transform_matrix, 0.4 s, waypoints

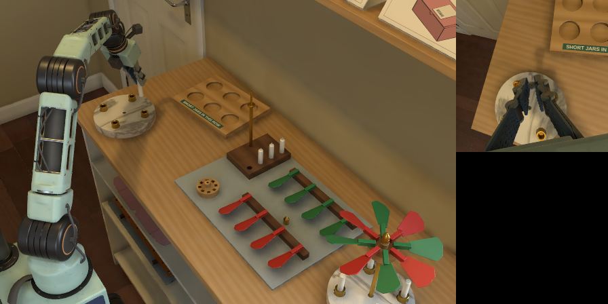R 505 474 996, 36 20 -91, 49 -87 0, 12. Base. Camera -91 -937 2019, 41 62 -67, 83 -56 -2
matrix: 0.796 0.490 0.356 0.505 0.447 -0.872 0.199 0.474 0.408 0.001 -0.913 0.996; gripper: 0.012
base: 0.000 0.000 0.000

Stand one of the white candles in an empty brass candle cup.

matrix: 0.794 0.491 0.359 0.493 0.446 -0.871 0.206 0.521 0.414 -0.004 -0.910 0.981; gripper: 0.000
